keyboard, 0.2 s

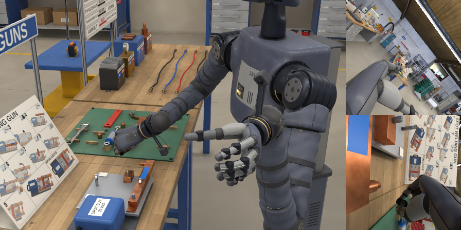R -198 824 1506, -35 72 60, -87 0 -50, 5, tips 16 31 124, 16 59 126, 6 44 63, -10 42 57, -22 41 51. L 53 371 691, -92 -4 -40, -40 11 91, 96, tips 15 12 123, 21 -106 124, 4 -106 125, -13 -107 122, -28 -104 102. Base. Camera 872, 0 41 91, 100 1 0

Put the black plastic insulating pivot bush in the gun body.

R> r5 x5
